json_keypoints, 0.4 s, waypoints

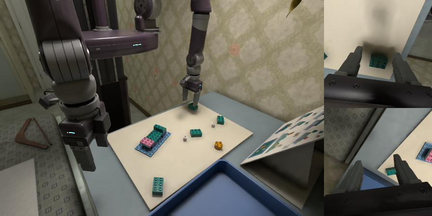R 487 -240 972, 0 0 -100, -74 67 0, 64. L 294 293 857, 1 -1 -100, -100 -5 -1, 64. Base. Camera 793 -272 1269, -68 51 -53, 59 80 1
{"right": {"points": [486.4, -240.5, 1091.6, 517.5, -268.5, 971.5, 455.5, -211.9, 971.6]}, "left": {"points": [293.3, 293.4, 976.9, 252.5, 290.7, 856.5, 336.5, 294.7, 857.3]}, "base": [0.0, 0.0, 0.000]}

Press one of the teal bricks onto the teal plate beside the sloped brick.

{"right": {"points": [486.9, -239.7, 1091.7, 517.4, -268.2, 971.6, 455.8, -211.1, 971.8]}, "left": {"points": [281.6, 338.6, 961.9, 240.0, 339.3, 841.7, 324.1, 339.5, 842.1]}, "base": [-0.2, 0.5, 0.000]}
